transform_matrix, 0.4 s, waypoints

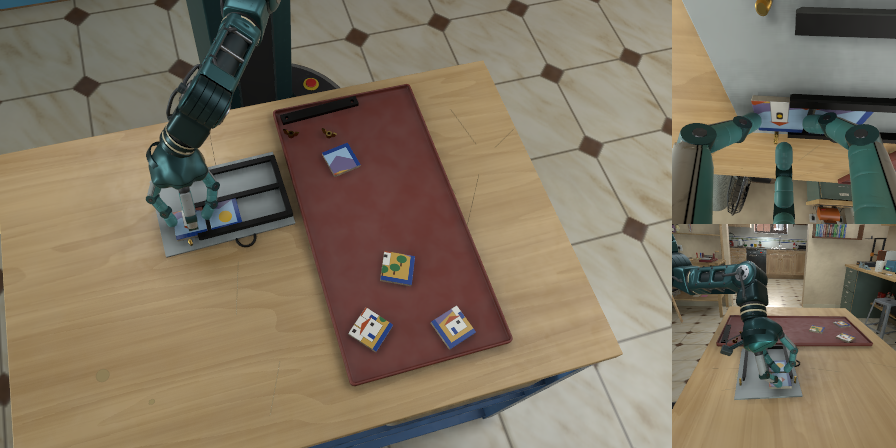R 405 -409 34, 43 -19 -88, 68 71 19, 37, tips 0 -36 153, 27 16 152, -10 6 145. Base. Camera 907 -517 1028, -32 29 -90, 58 81 5
matrix: -0.589 0.682 0.434 0.405 0.682 0.707 -0.185 -0.409 -0.434 0.187 -0.881 0.034; gripper: 0.037; thumb: 0.000 -0.036 0.153; index: 0.027 0.016 0.152; middle: -0.010 0.006 0.145
base: 0.000 0.000 0.000

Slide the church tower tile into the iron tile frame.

matrix: -0.589 0.682 0.434 0.405 0.683 0.707 -0.185 -0.408 -0.433 0.187 -0.882 0.033; gripper: 0.070; thumb: 0.000 -0.044 0.153; index: 0.038 0.022 0.153; middle: -0.037 0.022 0.152
